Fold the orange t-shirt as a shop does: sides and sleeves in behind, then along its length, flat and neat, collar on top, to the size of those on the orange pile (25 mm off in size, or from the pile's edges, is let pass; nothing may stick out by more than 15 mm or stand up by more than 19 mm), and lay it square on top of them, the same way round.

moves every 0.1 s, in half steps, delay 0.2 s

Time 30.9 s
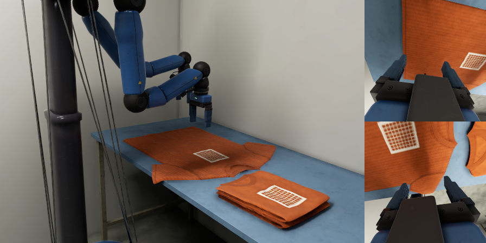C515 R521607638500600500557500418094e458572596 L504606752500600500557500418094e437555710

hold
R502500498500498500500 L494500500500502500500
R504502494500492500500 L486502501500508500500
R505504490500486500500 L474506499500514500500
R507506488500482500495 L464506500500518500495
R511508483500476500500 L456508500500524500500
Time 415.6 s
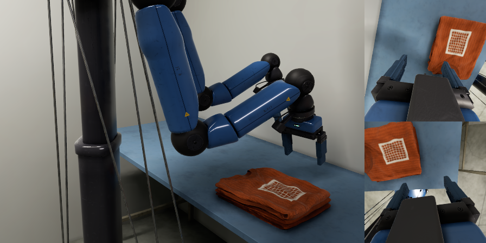C515 R590593500522596519566500425093e506569472 L605591601530593482428510431092e518567585

done
